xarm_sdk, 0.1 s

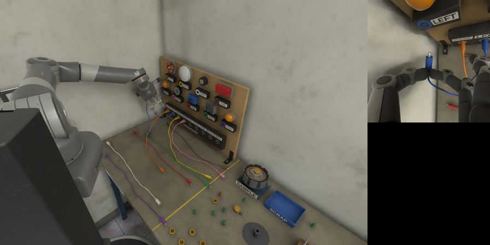R 774 -201 195, 64 -11 -76, -69 -52 -50, 0, tips 0 -13 158, 30 94 176, 0 10 160, -30 94 176. Base. Camera -367 -329 798, 82 -6 -58, -7 -100 0
arm.set_servo_cartesian([774.3, -201.5, 195.3, -146.6, -23.7, -68.1])
arm.set_gripper_position(0)
arm.move_thumb(0.0, -13.0, 157.7)
arm.move_index(30.3, 94.4, 176.0)
arm.move_middle(0.0, 10.1, 160.1)
arm.move_ring(-30.3, 94.5, 176.2)
base.move(0.0, 0.0, 0.0)

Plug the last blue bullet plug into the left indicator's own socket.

arm.set_servo_cartesian([802.1, -219.3, 196.4, -145.0, -24.3, -68.4])
arm.move_thumb(0.0, -6.1, 153.7)
arm.move_middle(0.0, -0.8, 153.9)
arm.move_ring(-30.3, 94.4, 176.2)
